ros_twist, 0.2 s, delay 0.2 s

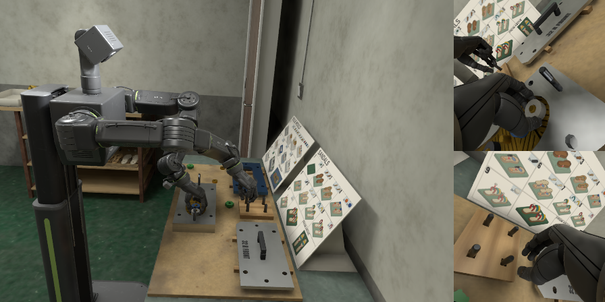R 617 -48 92, -2 0 -100, 93 -36 -1, 17, tips 12 25 104, 20 54 105, 5 54 105, -8 34 56, -18 33 50. L 428 -88 55, 3 -2 -100, -100 9 -3, 19, tips 12 -22 104, 20 -56 105, 4 -53 104, -8 -36 47, -18 -35 43. Base. Camera 482 -1164 714, 4 93 -36, 100 -2 6

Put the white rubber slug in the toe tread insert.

right_twist: {linear: {x: 0.002, y: -0.001, z: -0.001}, angular: {x: 0.00, y: 0.00, z: 0.00}}
right_gripper: {position: 0.017}
right_thumb: {thumb_x: 0.000, thumb_y: 0.000, thumb_z: 0.000}
right_index: {index_x: 0.000, index_y: 0.000, index_z: 0.000}
right_middle: {middle_x: 0.000, middle_y: 0.000, middle_z: 0.000}
right_ring: {ring_x: 0.000, ring_y: 0.000, ring_z: 0.000}
right_little: {little_x: 0.000, little_y: 0.000, little_z: 0.000}
left_twist: {linear: {x: 0.002, y: 0.001, z: 0.051}, angular: {x: 0.00, y: 0.00, z: 0.00}}
left_gripper: {position: 0.005}
left_thumb: {thumb_x: -0.004, thumb_y: 0.018, thumb_z: 0.015}
left_index: {index_x: 0.001, index_y: -0.012, index_z: 0.006}
left_middle: {middle_x: 0.001, middle_y: -0.012, middle_z: 0.007}
left_ring: {ring_x: 0.000, ring_y: 0.000, ring_z: 0.000}
left_little: {little_x: 0.000, little_y: 0.000, little_z: 0.000}
cmd_vel: {linear: {x: 0.000, y: 0.000}, angular: {z: 0.00}}
